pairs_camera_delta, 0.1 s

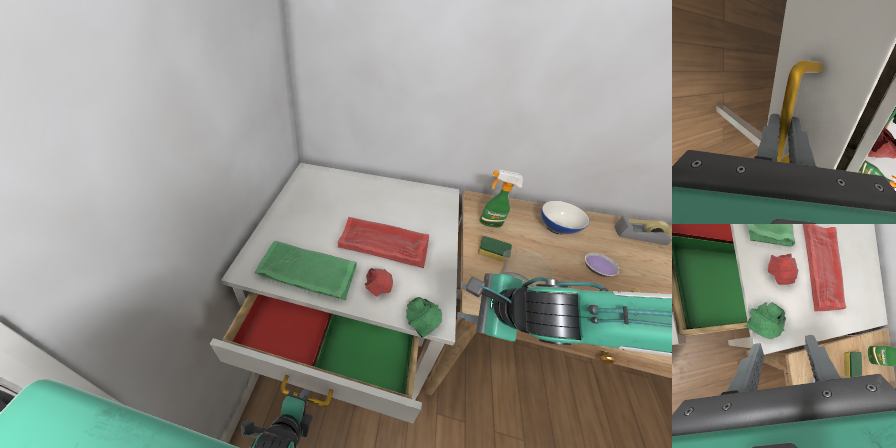R 279 165 673, -22 15 96, 24 -95 21, 50. L -83 459 836, 22 -3 98, 18 -98 -7, 12. Base. Head 16 44. Camera 1586, 0 -72 -70

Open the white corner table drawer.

R: position x=+0 y=+0 z=-1 | L: position x=-6 y=+15 z=-14 rotation rx=-0.6 ry=-0.1 rz=-0.1 grip=-12 | base forward=+0 left=+0 turn_left=+0.0 | head pan=+0.1 tilt=+0.0
